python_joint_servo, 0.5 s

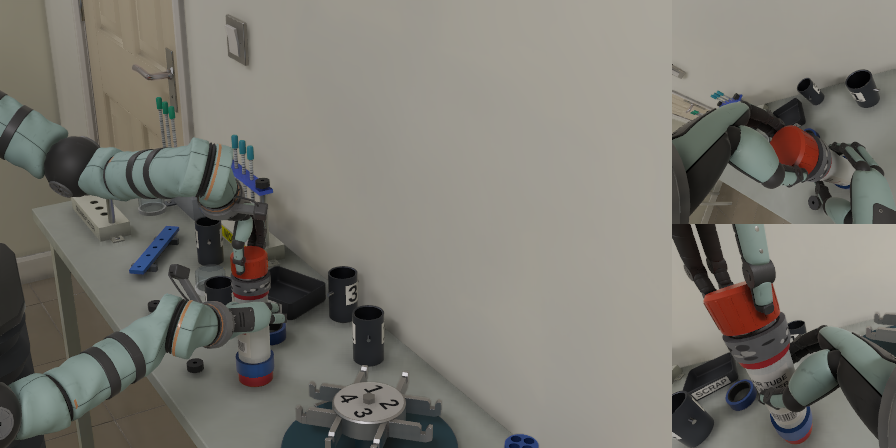R joints 8 12 -24 94 35 -34 67, 478 -39 936, 23 84 -50, 96 -27 0, 41, tips 13 13 104, 18 67 105, 4 67 106. L joints 57 -8 -42 68 71 -163 173, 479 -34 1027, 0 0 -100, -60 -80 0, 45, tips 11 -12 104, 18 -71 105, 3 -70 105. Torso joints 385. Base. Camera 131 -1403 1712, 31 86 -41, 94 -34 -2
right.servo_j([0.147, 0.212, -0.424, 1.641, 0.602, -0.595, 1.168])
right.gripper.move(0.041)
right.move_thumb(0.013, 0.013, 0.104)
right.move_index(0.018, 0.067, 0.105)
right.move_middle(0.004, 0.067, 0.106)
left.servo_j([0.991, -0.133, -0.736, 1.181, 1.238, -2.838, 3.021])
left.gripper.move(0.045)
left.move_thumb(0.011, -0.012, 0.104)
left.move_index(0.018, -0.071, 0.105)
left.move_middle(0.003, -0.070, 0.105)
torso.move(0.385)
base.move(0.000, 0.000, 0.000)

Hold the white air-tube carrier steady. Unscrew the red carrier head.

right.servo_j([0.145, 0.211, -0.425, 1.635, 0.600, -0.591, 1.166])
right.gripper.move(0.026)
right.move_thumb(0.015, 0.055, 0.087)
right.move_index(0.017, 0.038, 0.097)
right.move_middle(0.004, 0.051, 0.102)
left.servo_j([1.037, -0.013, -0.885, 1.282, 1.282, -2.661, 2.860])
left.gripper.move(0.050)
left.move_thumb(0.011, -0.009, 0.105)
left.move_index(0.019, -0.073, 0.105)
left.move_middle(0.003, -0.072, 0.105)
